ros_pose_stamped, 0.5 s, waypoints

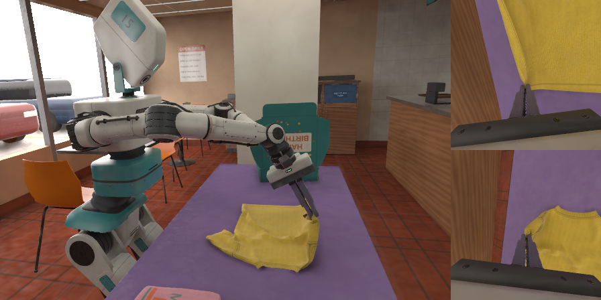R 711 -180 131, 46 0 -89, -89 -1 -46, 4. L 702 134 55, 49 0 -87, -87 0 -49, 3. Base. Camera 644 -1042 529, -20 95 -23, 98 20 -4
right_pose: {position: {x: 0.7105, y: -0.1804, z: 0.1314}, orientation: {x: -0.689, y: 0.684, z: -0.167, w: 0.169}}
right_gripper: {position: 0.0039}
left_pose: {position: {x: 0.7021, y: 0.1339, z: 0.0545}, orientation: {x: -0.684, y: 0.683, z: -0.180, w: 0.180}}
left_gripper: {position: 0.0035}
base: {forward: 0.0000, left: 0.0000, turn_left: 0.000}

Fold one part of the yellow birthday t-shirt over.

right_pose: {position: {x: 0.6771, y: -0.1811, z: 0.1068}, orientation: {x: -0.689, y: 0.684, z: -0.167, w: 0.169}}
right_gripper: {position: 0.0051}
left_pose: {position: {x: 0.6993, y: 0.1338, z: 0.0449}, orientation: {x: -0.684, y: 0.683, z: -0.180, w: 0.181}}
left_gripper: {position: 0.0000}
base: {forward: 0.0001, left: 0.0000, turn_left: 0.000}
